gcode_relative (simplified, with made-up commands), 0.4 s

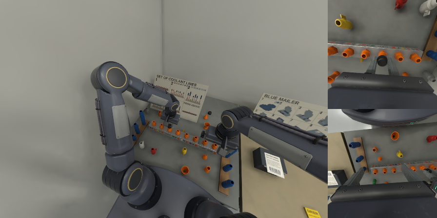R 320 -95 243, 0 0 -100, 0 100 0, 110. L 427 158 111, 0 0 -100, 0 100 0, 30. Base. Camera 45 32 742, 60 26 -75, 40 -92 0

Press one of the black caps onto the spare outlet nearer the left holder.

T2 G91 G1 X1.6 Y0.4 Z0.3 A0.0 B0.0 C0.0 S0.0
